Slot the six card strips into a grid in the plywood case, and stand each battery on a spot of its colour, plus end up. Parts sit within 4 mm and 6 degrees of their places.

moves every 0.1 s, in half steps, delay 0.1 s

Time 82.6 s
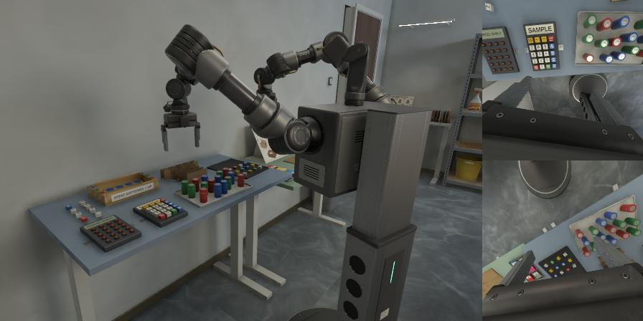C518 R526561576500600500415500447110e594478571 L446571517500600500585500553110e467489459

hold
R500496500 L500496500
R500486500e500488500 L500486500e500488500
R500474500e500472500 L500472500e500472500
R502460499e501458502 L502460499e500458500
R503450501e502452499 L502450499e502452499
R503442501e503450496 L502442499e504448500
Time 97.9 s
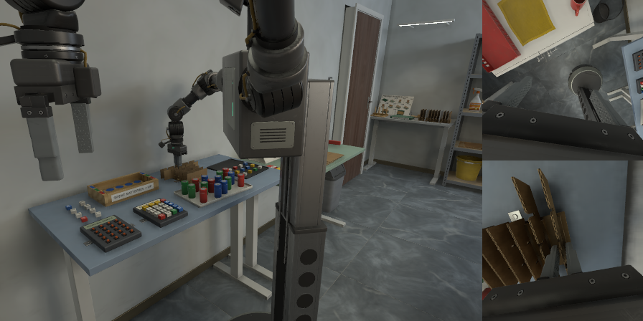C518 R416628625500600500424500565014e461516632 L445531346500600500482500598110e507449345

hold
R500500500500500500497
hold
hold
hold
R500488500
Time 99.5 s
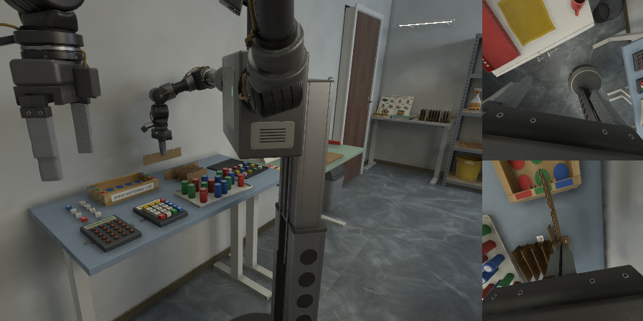C518 R397604605500600500424500565002e448510626 L445531346500600500482500598110e507449345

R415500409
R415500409
R415498411
R413500409
R415502409
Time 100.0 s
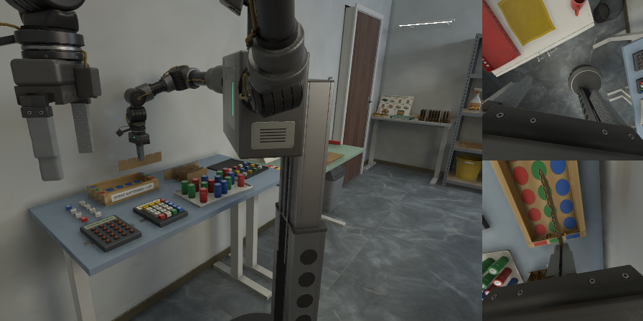C518 R377604582500600500424500565002e425510608 L445531346500600500482500598110e507449345

R421510417
R431520427
R451532449
R474542472
R492536492
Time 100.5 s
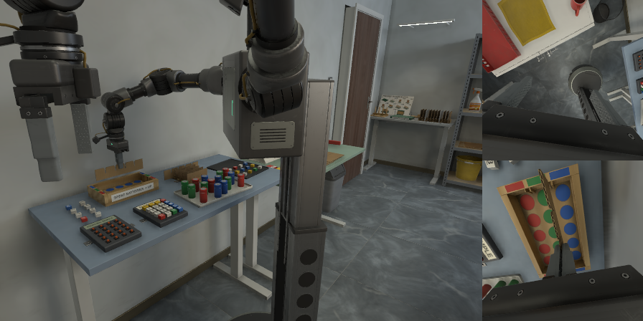C518 R362610566501600500424500565002e412514589 L445532346500600500482500598110e507449345

R500520500
R500504502
hold
hold
hold
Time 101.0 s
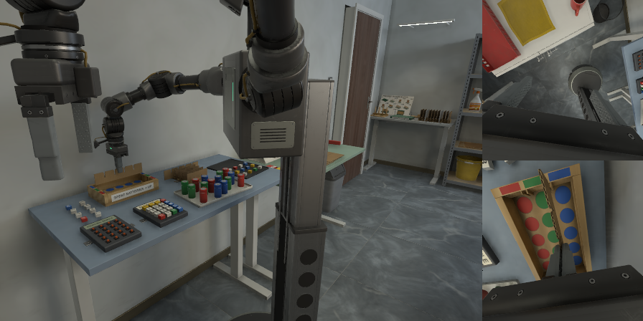C518 R362613566500600500424500565002e412516589 L445531346500600500482500598110e507449345

hold
R502512502e496500496
R504526504
R504540502
R502548500
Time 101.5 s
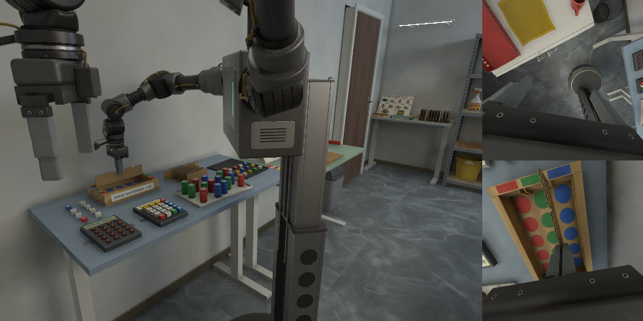C518 R363617567500600500424500565002e412518588 L445531346500600500482500598110e507449345

R500550500
R500544500
R500528500
hold
hold
